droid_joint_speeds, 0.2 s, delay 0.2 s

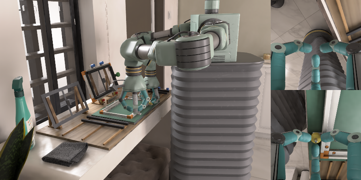R joints 80 21 -111 128 -140 91 -45, 314 -53 41, -1 2 -100, 65 -76 -2, 21, tips 0 -19 133, 17 10 133, -15 7 133. L joints 83 73 -90 127 -128 104 0, 366 348 144, 0 0 -100, 93 -37 0, 19, tips 0 18 133, 15 -9 133, -15 -9 132. Torso joints 396. Base. Camera 277 1267 504, 9 -96 -28, -100 -8 -3

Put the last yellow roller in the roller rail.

[0.04, 0.02, 0.02, 0.04, 0.04, 0.02, 0.00, 0.82, 0.000, 0.002, -0.005, 0.000, 0.000, 0.000, 0.000, 0.000, 0.000, 0.00, 0.00, 0.00, 0.00, 0.00, 0.00, 0.00, 0.86, 0.000, 0.000, 0.000, 0.000, 0.000, 0.000, 0.000, 0.000, 0.000, 0.000, 0.000, 0.000, 0.00]
